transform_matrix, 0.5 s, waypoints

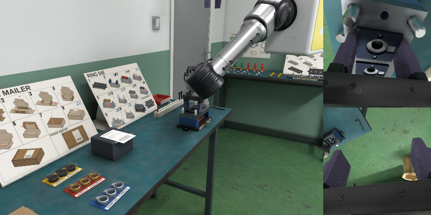R 598 -170 1393, 0 0 -100, 0 -100 0, 94. L 334 302 886, 0 0 -100, 96 28 0, 58. Base. Camera -418 1217 1271, 69 -65 -31, -68 -73 0
right matrix: 1.000 0.000 0.001 0.598 0.000 -1.000 0.000 -0.170 0.001 0.000 -1.000 1.393; gripper: 0.094
left matrix: -0.285 0.959 0.001 0.334 0.959 0.285 0.003 0.302 0.003 0.002 -1.000 0.886; gripper: 0.058
base: 0.000 0.000 0.000

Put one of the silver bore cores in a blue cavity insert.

right matrix: 1.000 0.001 0.001 0.598 0.001 -1.000 0.002 -0.170 0.001 -0.002 -1.000 1.393
left matrix: -0.284 0.959 -0.008 0.334 0.959 0.284 0.003 0.302 0.005 -0.007 -1.000 0.887; gripper: 0.073
